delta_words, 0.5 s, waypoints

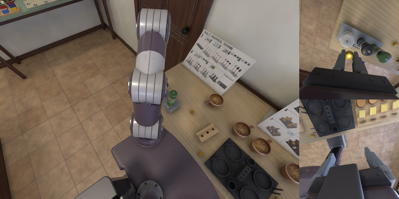R 436 518 -169, 1 100 -1, 57 -1 -82, 94. L 36 623 546, 1 100 0, 78 -1 -62, 24. Base. Head 55 60. Camera 1692, 0 87 50, 100 0 0

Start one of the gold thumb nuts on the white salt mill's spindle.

R right 0 tipaway 0 L left 9 down 6 away 9 ccw 5 close 13 B500500500 E499500
